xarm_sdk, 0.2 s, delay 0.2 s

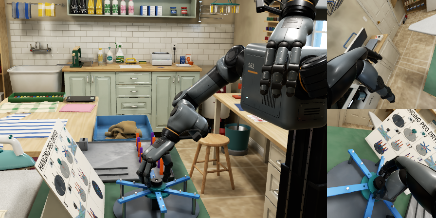R 475 -22 98, 0 -1 -100, 98 22 0, 47, tips 17 14 124, 26 78 125, 6 77 124, -13 41 60. L 362 398 480, -1 0 -100, -73 -69 1, 96, tips 17 13 122, 29 -106 123, 6 -107 125, -18 -107 121. Base. Camera 808 1005 605, -32 -92 -24, -95 32 2
right.set_servo_cartesian([474.6, -22.3, 98.5, -179.9, 0.8, 102.6])
right.set_gripper_position(414)
right.move_thumb(16.6, 14.3, 123.7)
right.move_index(26.4, 78.1, 124.6)
right.move_middle(5.6, 77.0, 124.1)
right.move_ring(-13.3, 41.0, 60.3)
left.set_servo_cartesian([361.6, 398.4, 480.2, 179.7, 0.2, -46.6])
left.set_gripper_position(850)
left.move_thumb(16.9, 12.7, 121.9)
left.move_index(29.1, -106.0, 123.5)
left.move_middle(5.6, -106.9, 124.6)
left.move_ring(-18.0, -107.0, 121.0)
base.move(0.0, 0.0, 0.0)

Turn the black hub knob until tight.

right.set_servo_cartesian([474.4, -22.7, 98.5, -180.3, 0.6, 152.5])
right.set_gripper_position(416)
right.move_thumb(17.1, 14.7, 123.6)
right.move_index(26.8, 78.8, 124.5)
right.move_middle(5.6, 77.7, 124.1)
right.move_ring(-13.3, 40.0, 65.8)
left.set_servo_cartesian([362.0, 397.3, 480.6, 179.8, 0.2, -46.6])
